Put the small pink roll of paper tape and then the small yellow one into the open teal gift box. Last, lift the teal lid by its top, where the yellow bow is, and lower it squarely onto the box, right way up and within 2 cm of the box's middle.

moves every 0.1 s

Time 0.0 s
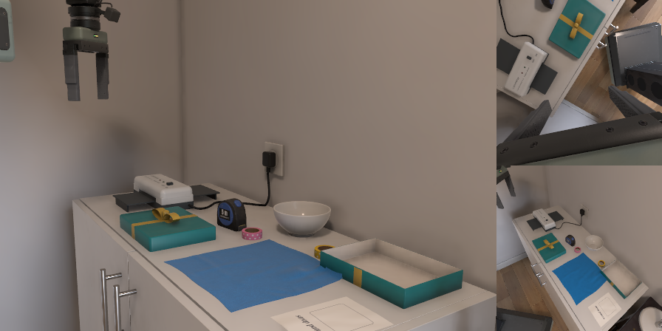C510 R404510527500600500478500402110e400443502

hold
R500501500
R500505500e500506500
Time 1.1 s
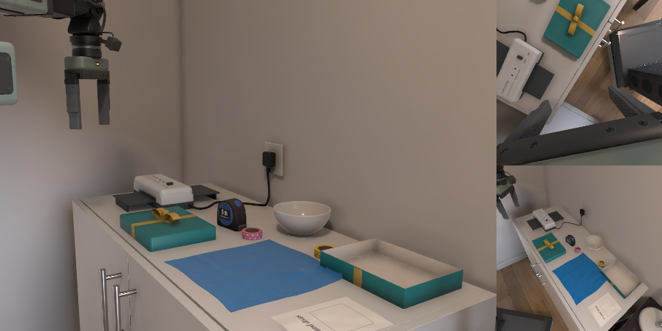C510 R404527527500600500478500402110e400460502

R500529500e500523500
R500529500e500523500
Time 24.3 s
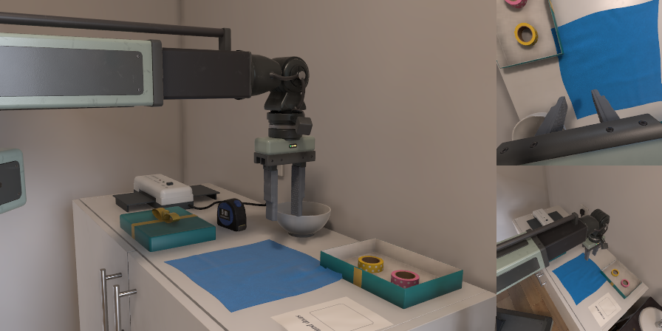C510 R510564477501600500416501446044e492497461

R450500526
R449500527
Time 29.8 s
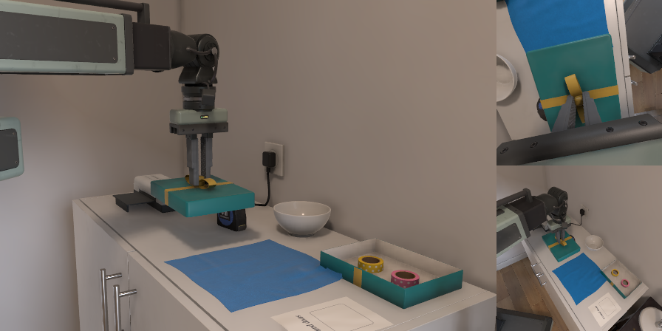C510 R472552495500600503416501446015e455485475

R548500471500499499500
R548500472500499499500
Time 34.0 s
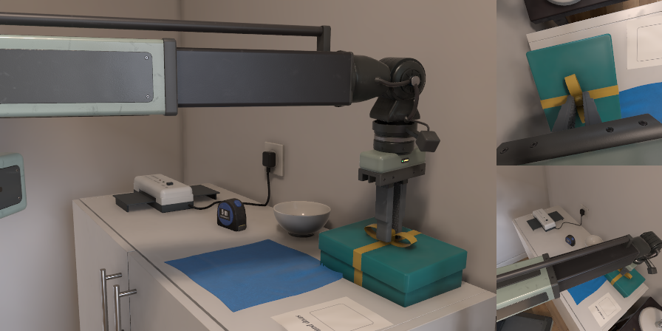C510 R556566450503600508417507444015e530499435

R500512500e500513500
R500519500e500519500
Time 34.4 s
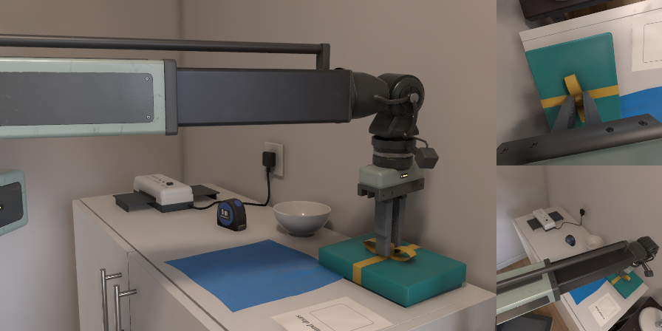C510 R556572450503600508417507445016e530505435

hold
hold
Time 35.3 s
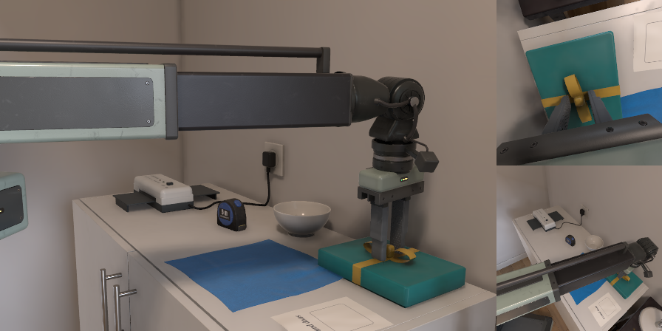C510 R556573450503600508417507444035e530506435

hold
hold
R500500500
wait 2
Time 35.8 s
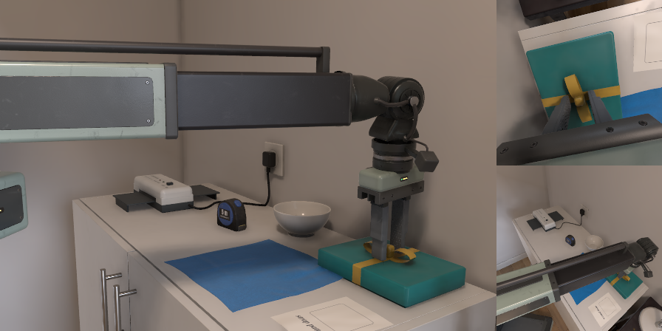C510 R556573450503600508417507444035e530506435

R500498500
R500492500e500492500
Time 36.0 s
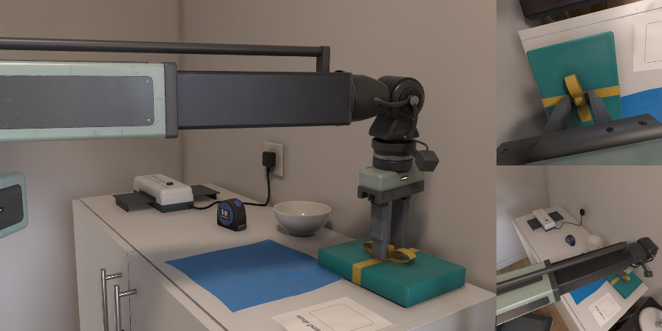C510 R556572450503600508417507444035e530506435

R500484500e500484500
R500476500e500479499
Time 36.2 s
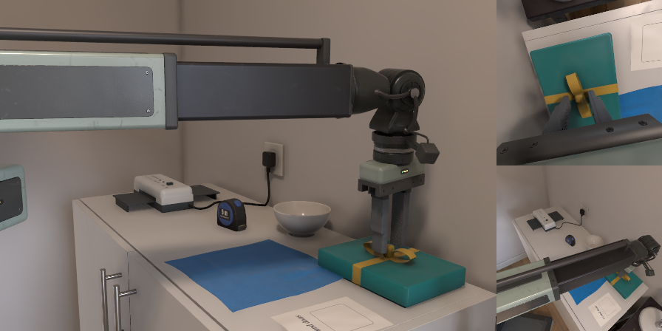C510 R556569450503600508417507444035e530503435

R500470500e500477499
R500470500e500477499
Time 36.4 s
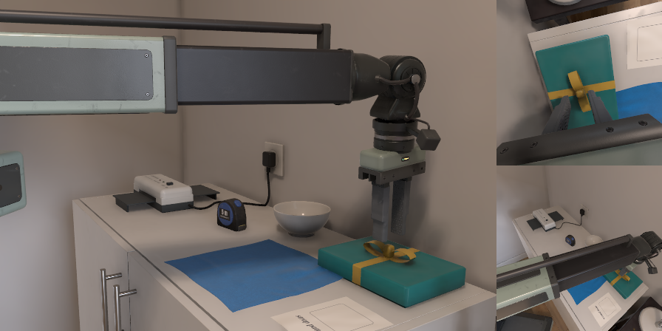C510 R556564450503600509417508444035e530498435

R500470500e500477499
R500471500e500477500
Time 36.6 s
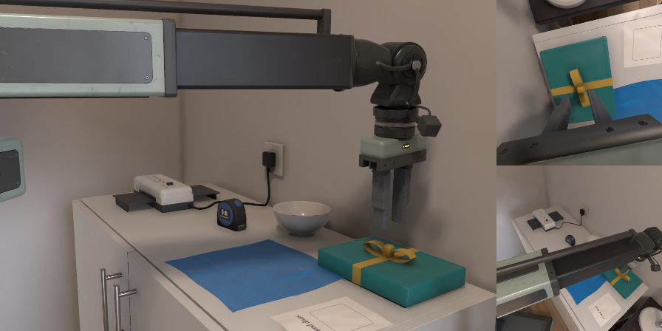C510 R556558450503600509417508444035e530493435

R500472500e500477500
R500475500e501477501
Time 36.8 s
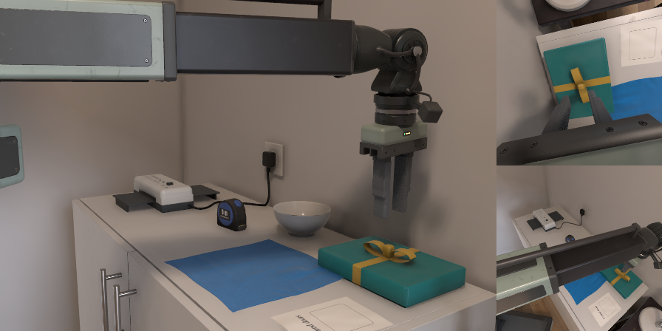C510 R556553450503600509417508444035e530488435

R500483500e501483501
hold
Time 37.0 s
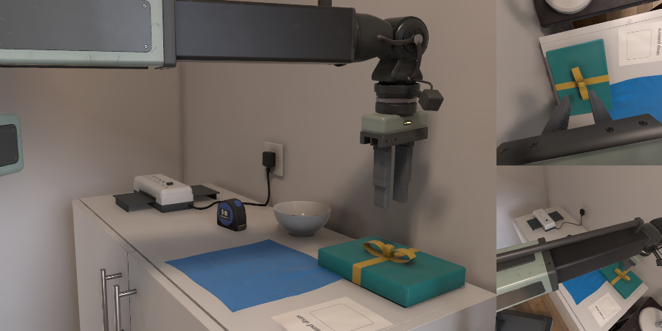C510 R556550450503600508417507444035e531484435

hold
hold
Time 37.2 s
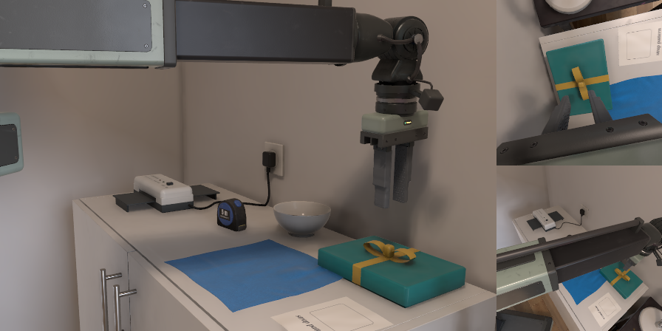C510 R556550450503600508417507444035e531484435

hold
hold
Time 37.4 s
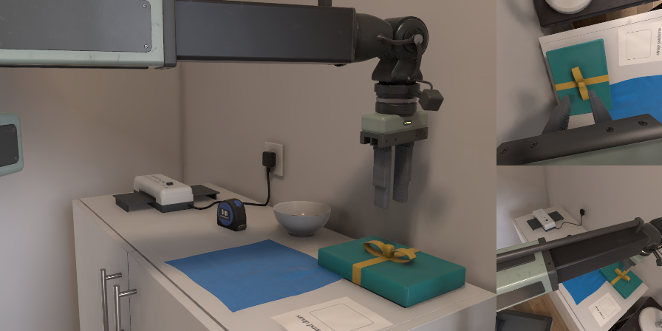C510 R556551450503600508417507444035e531484435

hold
hold
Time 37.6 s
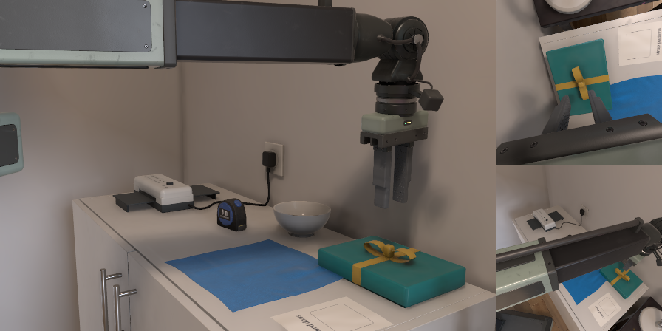C510 R556551450503600508417507444035e531484435

hold
hold
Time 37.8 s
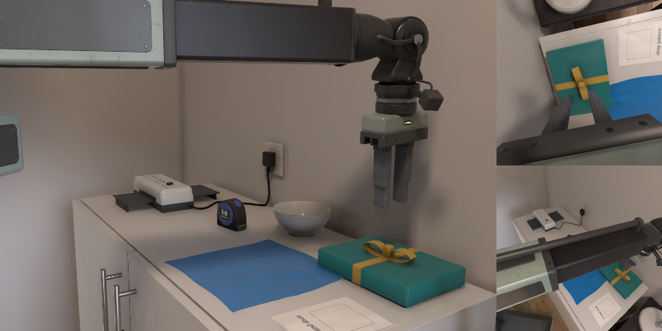C510 R556551450503600508417507444035e531484435

done
